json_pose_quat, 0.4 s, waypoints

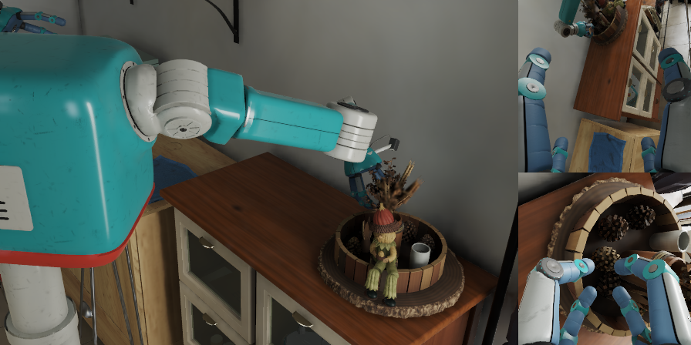R 379 -633 112, -38 -43 -82, -86 49 14, 32, tips 0 -23 123, 23 0 122, 0 22 122, -21 0 122. L 354 77 440, 0 -84 -54, -100 2 -2, 126, tips 0 73 123, 73 0 123, 0 -73 123, -73 0 123. Camera -784 -481 799, 88 9 -47, 11 -99 1
{"right": {"position": [0.379, -0.633, 0.112], "rotation": [0.286, 0.499, -0.814, 0.089], "gripper": 0.032, "thumb": [0.000, -0.023, 0.123], "index": [0.023, 0.000, 0.122], "middle": [0.000, 0.022, 0.122], "ring": [-0.021, 0.000, 0.122]}, "left": {"position": [0.354, 0.077, 0.440], "rotation": [0.336, 0.611, -0.628, 0.344], "gripper": 0.126, "thumb": [0.000, 0.073, 0.123], "index": [0.073, 0.000, 0.123], "middle": [0.000, -0.073, 0.123], "ring": [-0.073, 0.000, 0.123]}}

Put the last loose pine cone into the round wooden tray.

{"right": {"position": [0.437, -0.576, 0.133], "rotation": [0.218, 0.509, -0.830, 0.067], "gripper": 0.085, "thumb": [0.000, -0.051, 0.123], "index": [0.051, 0.000, 0.123], "middle": [0.000, 0.051, 0.123], "ring": [-0.051, 0.000, 0.123]}}
